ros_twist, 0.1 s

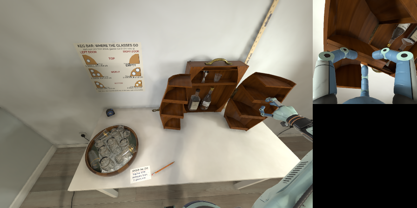R 517 -526 326, 99 0 -17, 0 100 0, 39, tips 0 -28 133, 24 14 132, -24 14 133. Base. Head -3 43. Camera 53 206 784, 73 -4 -68, -5 -100 0

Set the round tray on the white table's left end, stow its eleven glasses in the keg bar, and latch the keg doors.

twist: {linear: {x: -0.107, y: 0.096, z: -0.002}, angular: {x: -0.17, y: 0.19, z: 0.10}}
gripper: {position: 0.040}
thumb: {thumb_x: 0.000, thumb_y: 0.000, thumb_z: 0.000}
index: {index_x: 0.000, index_y: 0.000, index_z: 0.000}
middle: {middle_x: 0.000, middle_y: 0.000, middle_z: 0.000}
cmd_vel: {linear: {x: 0.000, y: 0.000}, angular: {z: 0.00}}
head: {pan: 0.00, tilt: 0.00}
